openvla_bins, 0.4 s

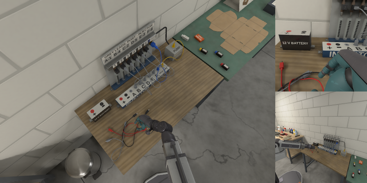R -4 226 1093, -52 55 66, -39 -83 39, 12, tips 15 25 122, 15 69 123, 6 37 87, -9 31 78, -18 32 70. Base. Camera 1949, -2 -43 -90

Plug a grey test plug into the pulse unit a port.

184 135 145 128 126 126 34 128 128 128 128 128 128 128 128 128 128 128 128 128 128 128 128 128 128
